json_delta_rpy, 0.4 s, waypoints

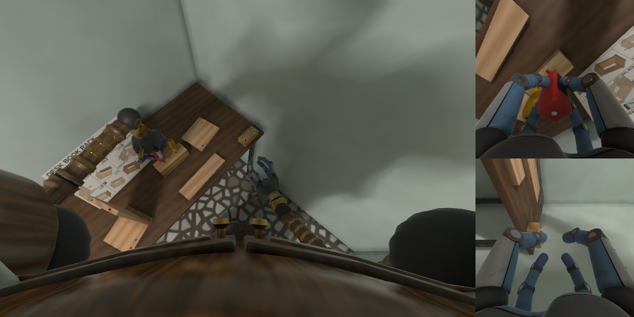R 520 -82 116, 89 45 0, 32 -63 71, 50, tips 0 -35 179, 35 0 179, 0 35 179, -34 0 178. L 537 418 183, 0 0 -100, -76 65 0, 35, tips 0 26 179, 27 0 178, 0 -29 179, -28 -1 179. Base. Camera 95 4 1079, 42 1 -91, 2 -100 0

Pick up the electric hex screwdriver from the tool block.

{"right": {"position": {"x": -0.3, "y": -0.1, "z": 0.2}, "thumb": {"thumb_x": 0.0, "thumb_y": -0.1, "thumb_z": 0.0}, "index": {"index_x": 0.4, "index_y": 0.0, "index_z": 0.1}, "middle": {"middle_x": 0.0, "middle_y": 0.3, "middle_z": 0.1}, "ring": {"ring_x": -0.3, "ring_y": 0.0, "ring_z": 0.1}}, "left": {"position": {"x": 0.1, "y": -1.0, "z": 53.6}, "rotation": {"roll": -0.1, "pitch": -0.1, "yaw": 0.0}, "grip": 0.10, "thumb": {"thumb_x": 0.0, "thumb_y": -36.0, "thumb_z": -25.0}, "index": {"index_x": -46.1, "index_y": 0.0, "index_z": -36.0}, "middle": {"middle_x": -1.1, "middle_y": 50.1, "middle_z": -38.0}, "ring": {"ring_x": 49.0, "ring_y": 1.1, "ring_z": -37.0}}, "base": {"forward": 0.0, "left": 0.1, "turn_left": 0.0}}
